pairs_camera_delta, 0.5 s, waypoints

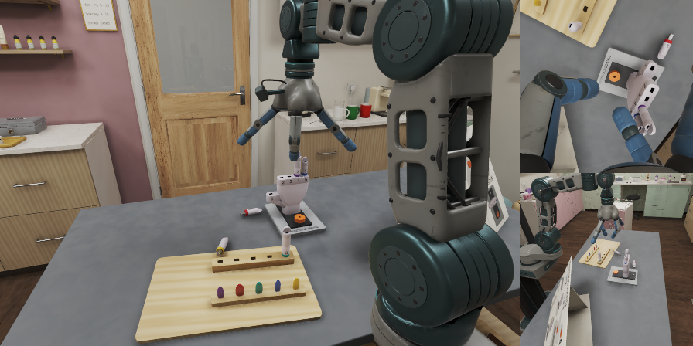R 80 -54 626, 0 91 42, 16 -41 90, 29, tips 0 -24 158, 124 0 138, 0 24 157, -124 0 138. Base. Camera 1322, 0 -91 -41

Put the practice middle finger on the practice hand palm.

position x=-19 y=+102 z=-45 rotation rx=-0.6 ry=+3.3 rz=+1.3 index index_x=+0 index_y=+0 index_z=+0 middle middle_x=+0 middle_y=+1 middle_z=+0 ring ring_x=+0 ring_y=+0 ring_z=+0 | base forward=+0 left=+0 turn_left=+0.0
